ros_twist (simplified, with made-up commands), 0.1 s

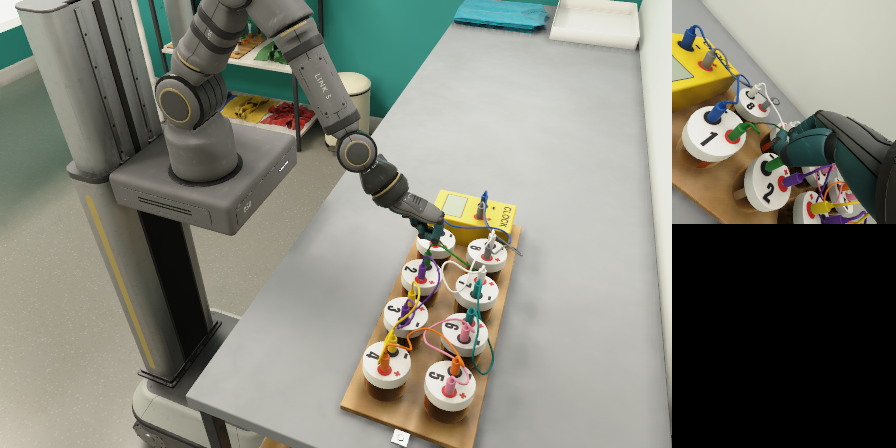R 534 -35 114, 14 0 -99, 99 0 14, 0, tips 29 55 86, 18 35 54, 4 34 54. Base. Camera 659 -736 730, -30 71 -63, 92 38 -1

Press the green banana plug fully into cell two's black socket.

twist: {linear: {x: -0.004, y: -0.001, z: -0.084}, angular: {x: 0.00, y: 0.00, z: 0.00}}
gripper: {position: 0.000}
thumb: {thumb_x: 0.000, thumb_y: 0.000, thumb_z: 0.000}
index: {index_x: 0.000, index_y: 0.000, index_z: 0.000}
middle: {middle_x: 0.000, middle_y: 0.000, middle_z: 0.000}
cmd_vel: {linear: {x: 0.000, y: 0.000}, angular: {z: 0.00}}
